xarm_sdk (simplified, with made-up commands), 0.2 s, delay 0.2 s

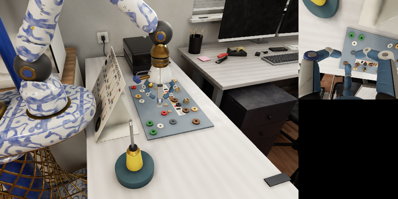R 474 -112 190, 0 0 -100, 29 96 0, 37, tips 0 -27 132, 23 13 132, -23 13 132. Base. Camera 284 -670 607, 21 79 -57, 96 -27 -1
arm.set_servo_cartesian([473.9, -111.7, 190.0, -179.7, 0.1, 163.1])
arm.set_gripper_position(221)
arm.move_thumb(0.0, -26.8, 132.5)
arm.move_index(22.7, 13.0, 132.1)
arm.move_middle(-23.0, 12.9, 132.3)
base.move(0.0, 0.0, 0.0)

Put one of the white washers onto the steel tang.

arm.set_servo_cartesian([499.0, -23.9, 137.6, -179.9, 0.4, 171.4])
arm.move_thumb(0.0, -27.1, 132.4)
arm.move_index(22.4, 12.5, 132.0)
arm.move_middle(-22.8, 12.8, 132.2)
base.move(0.1, 0.1, 0.0)
